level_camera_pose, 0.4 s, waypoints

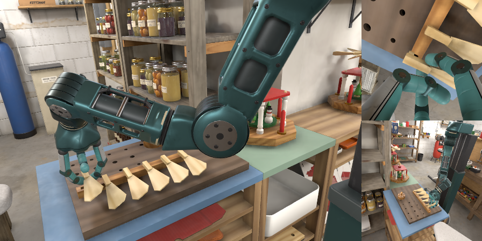R -248 332 527, -7 99 12, 45 14 -88, 22, tips 0 29 106, 13 7 154, -12 7 153. Base. Camera 1213, -2 36 93, 100 6 0
R438583382493599512545514412022t500500500i500500500m500500500 B500500500

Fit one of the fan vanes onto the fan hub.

R450580408499600509498509400007i490494495m509495495
